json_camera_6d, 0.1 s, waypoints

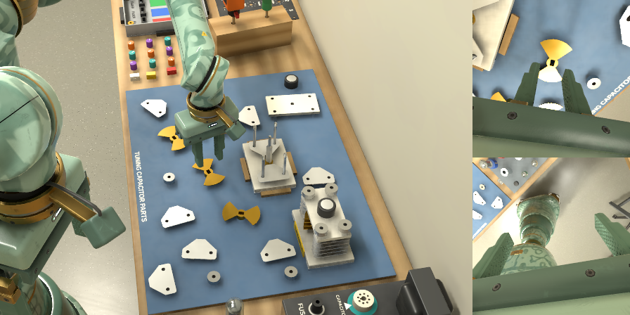R -178 115 654, 0 68 73, -30 70 -65, 110. L -53 -2 1288, 0 68 73, -89 33 -31, 31. Base. Camera 1864, 0 -68 -73
{"right": {"position": [-0.178, 0.115, 0.654], "rotation": [0.954, 0.222, -0.200, -0.299, 0.699, -0.650], "gripper": 0.110}, "left": {"position": [-0.053, -0.002, 1.288], "rotation": [0.454, 0.651, -0.609, -0.891, 0.334, -0.306], "gripper": 0.031}, "base": [0.000, 0.000, 0.000]}

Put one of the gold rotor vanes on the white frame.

{"right": {"position": [-0.177, 0.115, 0.653], "rotation": [0.954, 0.219, -0.204, -0.299, 0.698, -0.651], "gripper": 0.110}, "left": {"position": [-0.057, 0.003, 1.295], "rotation": [0.455, 0.650, -0.608, -0.890, 0.333, -0.310], "gripper": 0.031}, "base": [0.000, 0.000, 0.000]}
